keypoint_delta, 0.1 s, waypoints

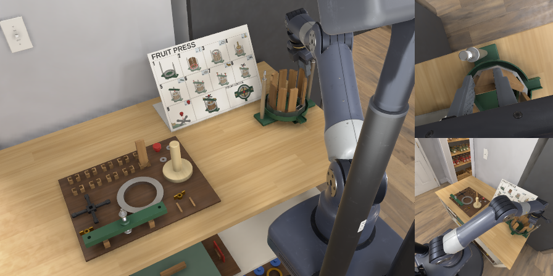R 326 871 1286, 24 96 13, 46 0 -89, 29. Base. Camera 1041, -3 68 73, 100 4 0

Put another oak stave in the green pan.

R501515500503500490493500510 B500500500
